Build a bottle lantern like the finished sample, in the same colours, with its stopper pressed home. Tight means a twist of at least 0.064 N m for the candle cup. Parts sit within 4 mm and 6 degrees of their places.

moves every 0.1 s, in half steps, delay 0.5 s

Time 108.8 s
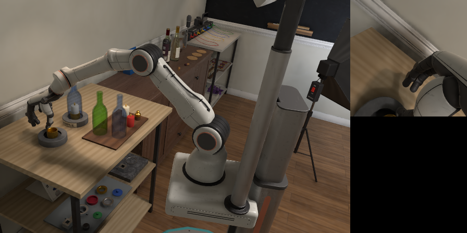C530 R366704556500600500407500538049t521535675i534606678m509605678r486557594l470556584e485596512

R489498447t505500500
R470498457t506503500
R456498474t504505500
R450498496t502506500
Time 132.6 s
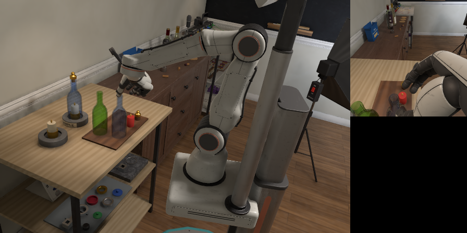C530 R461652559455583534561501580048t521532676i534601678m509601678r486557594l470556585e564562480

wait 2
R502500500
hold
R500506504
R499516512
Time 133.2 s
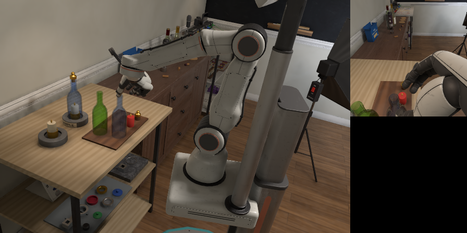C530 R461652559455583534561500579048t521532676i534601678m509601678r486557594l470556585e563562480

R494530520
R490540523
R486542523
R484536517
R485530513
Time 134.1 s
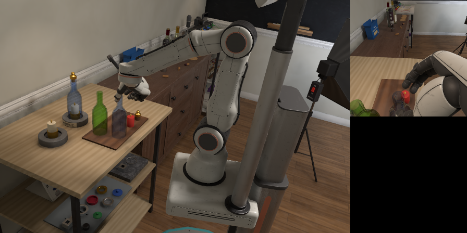C530 R458662565455583534561500579048t521532676i534601678m509601678r486557594l470556585e555561482

hold
hold
hold
Rt500502500i500498500m500497500
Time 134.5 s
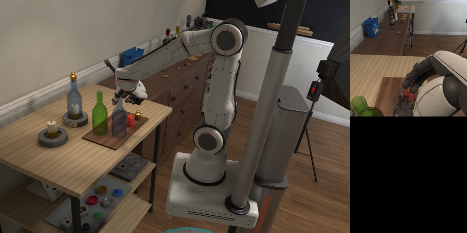C530 R455667567455583534561500579048t521532676i534601678m509601678r486557594l470556585e548561485

Rt500504500i500496500m500495500
Rt500504500i500496500m500495500
Rt500504500i500496500m500495500
Rt500503500i500496500m500495500
Rt500503500i500496500m500495500
Rt500503500i500496500m500495500
Rt500503500i500496500m500495500
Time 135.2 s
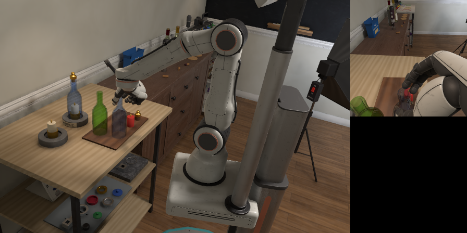C530 R455667567455583534561500579044t521534676i534599678m509599678r486557594l470556585e548561485

Rt500504500i500496500m500495500
Rt500504500i500495500m500495500
Rt500504500i500495500m500495500
Rt500504500i500495500m500494500
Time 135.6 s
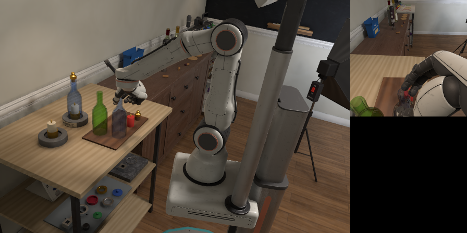C530 R455667567455583534561500579034t522538676i534594678m509592678r486557594l470556585e548561485

Rt500503499i499499499m500498498r500500499
Rt501512497i499496498m500495497r500501496l500500497
Rt501521494i498492497m500492496r500500496l501500496
Rt502522493i499490497m500491496r500500496
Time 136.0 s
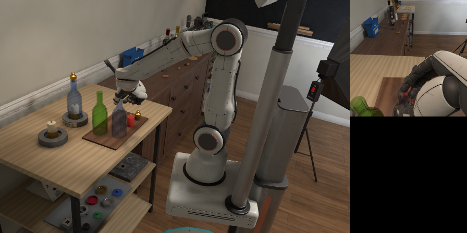C530 R455667567455583534561500579024t522542676i534589678m509586678r486557594l470556585e548561485

R500496500i498489497m499489496r500500496l501501496
R500480500t502521494r500500496
R502460500r500501496l501501497
R502450500i498488496m500489495r500501496l500501497
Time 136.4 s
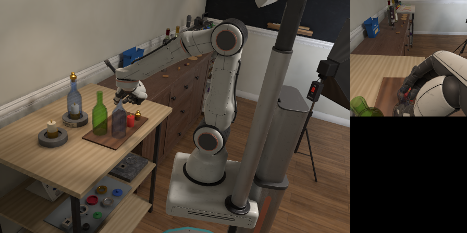C530 R455667567455583534561500579021t522543676i533587678m509584678r486557593l470556584e548561485

R502454500
R500470500r499501496l500501497
hold
R500498500r499501497l500501497
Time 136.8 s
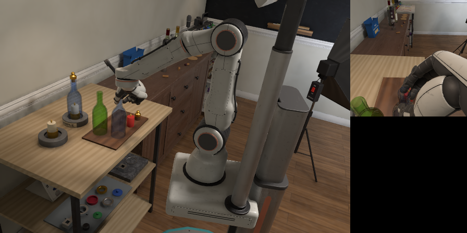C530 R455666567455583534561500579019t522545676i533587678m508584678r486557587l470557579e549561484

hold
R502496498r500502498l500501498
R505490488
R506484476
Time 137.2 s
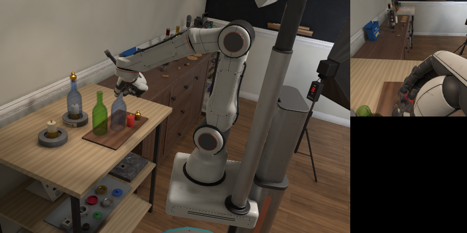C530 R455657567455583534561500579019t522545676i533586678m509584678r486558583l470558576e554561483

R504482458500498500500
R497480444
R482474434502496502500
R462470428502494502500
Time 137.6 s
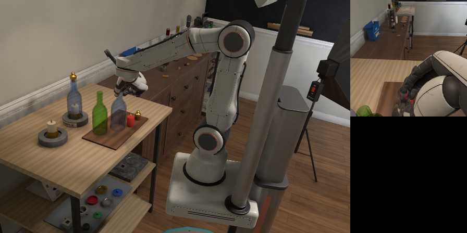C530 R455657567455583534561500579019t522545676i533586678m509584678r486559580l469559573e554561483

R442468435500494504500
R427466445500494504500
R415466458502492504500
R407466468503492506500
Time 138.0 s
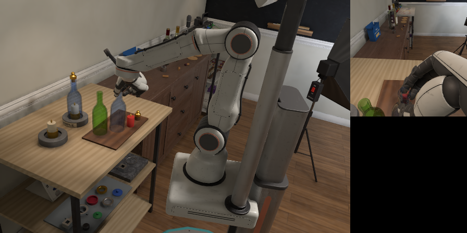C530 R456653558455583534560500580019t522544676i533586678m509584678r486560580l469560572e559561481

R405470481503492506500
R403470489503492506500
R402472497503492506500
R403474503503492508500
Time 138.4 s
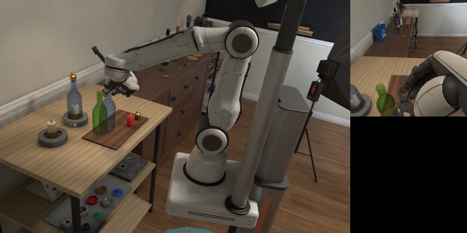C530 R444646544452581534558500582019t521544676i533586678m509584678r486560580l469560572e556561483

R407478510505492509500
R410484514505492509500
R424490515505494509500
R438494517503494508500i499489497r500501499
